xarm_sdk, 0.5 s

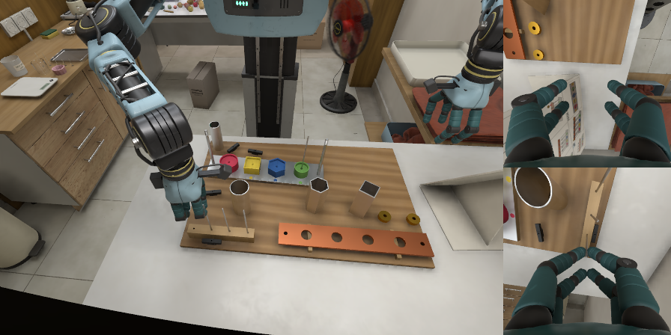R 560 -88 144, 0 0 -100, 96 27 0, 0, tips 19 -9 131, 19 8 131, -19 7 131, -19 -8 130. L 295 451 194, 0 0 -100, -100 -10 0, 55, tips 18 36 130, 19 -36 131, -19 -36 131, -19 36 131. Base. Camera 816 97 608, -63 -14 -76, -16 99 -4
right.set_servo_cartesian([560.4, -87.5, 143.8, 179.9, 0.0, 105.4])
right.set_gripper_position(0)
right.move_thumb(18.5, -8.5, 131.1)
right.move_index(18.6, 7.6, 131.5)
right.move_middle(-18.6, 7.1, 130.9)
right.move_ring(-18.6, -7.9, 130.4)
left.set_servo_cartesian([294.5, 451.4, 194.5, 180.0, 0.0, -84.3])
left.set_gripper_position(422)
left.move_thumb(18.1, 35.9, 130.4)
left.move_index(18.6, -35.8, 130.7)
left.move_middle(-18.6, -35.9, 130.7)
left.move_ring(-18.6, 35.5, 130.9)
base.move(0.0, 0.0, 0.0)

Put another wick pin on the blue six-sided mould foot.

right.set_servo_cartesian([560.8, -87.4, 157.1, 180.0, 0.2, 105.4])
right.move_thumb(18.5, -6.5, 130.8)
right.move_index(18.6, 4.3, 130.6)
right.move_middle(-18.6, 6.6, 130.5)
right.move_ring(-18.6, -7.3, 129.9)
left.set_servo_cartesian([294.6, 451.2, 194.6, 180.0, 0.0, -84.3])
left.set_gripper_position(425)
left.move_thumb(18.1, 36.0, 130.4)
left.move_index(18.6, -36.1, 130.7)
left.move_middle(-18.6, -36.4, 130.7)
left.move_ring(-18.6, 35.8, 130.9)
base.move(-0.1, 0.1, 0.0)
